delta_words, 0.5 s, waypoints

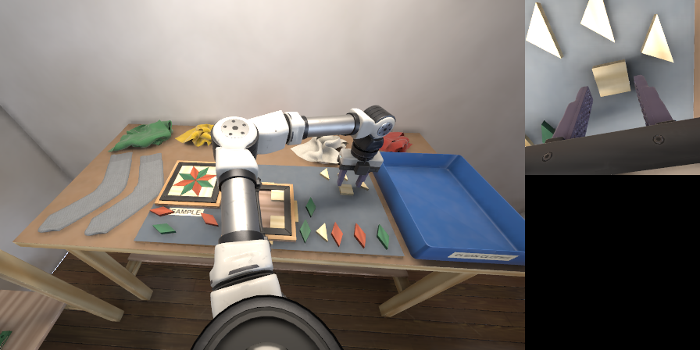R 286 492 459, 0 100 1, 100 0 -10, 50. Base. Camera 546, 0 71 71, 100 0 0

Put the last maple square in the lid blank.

R left 1 down 22 tipaway 0 B500500500
